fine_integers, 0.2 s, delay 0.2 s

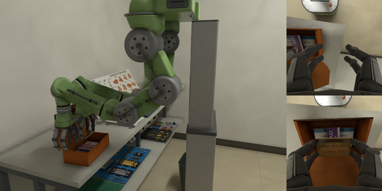R 468 3 120, 0 0 -100, 1 100 0, 88, tips 19 -53 147, 18 51 147, -18 50 147, -18 -53 146. L 447 181 145, 0 0 -100, 1 100 0, 59, tips 18 37 146, 18 -38 147, -18 -37 147, -18 37 146. Base. Camera -131 961 596, 27 -93 -25, -96 -27 -2
46755,289,11984,-187,-31391,8,8809,1861,-5350,14743,1842,5059,14689,-1842,5049,14689,-1842,-5325,14625,44732,18101,14453,116,31408,-8,5900,1821,3722,14643,1842,-3778,14704,-1842,-3748,14675,-1842,3714,14628,0,0,0

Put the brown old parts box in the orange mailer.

46674,279,11254,-186,-31400,-27,7313,1861,-4275,14785,1842,3099,14600,-1842,2959,14591,-1842,-2894,14581,44722,18115,14445,110,31411,26,5865,1816,3754,14639,1842,-3826,14726,-1842,-3752,14670,-1842,3762,14662,-14,-12,0
